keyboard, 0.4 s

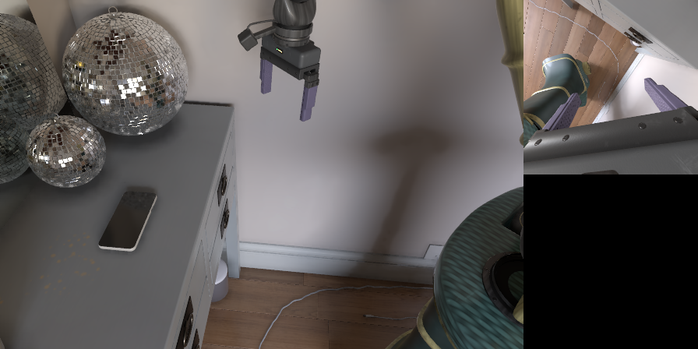R 51 405 670, -3 100 -1, -61 -2 79, 110. Camera 1410, 1 67 74, 100 -1 0

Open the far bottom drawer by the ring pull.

> a16 f84 w13 k3 e9 j10 x4
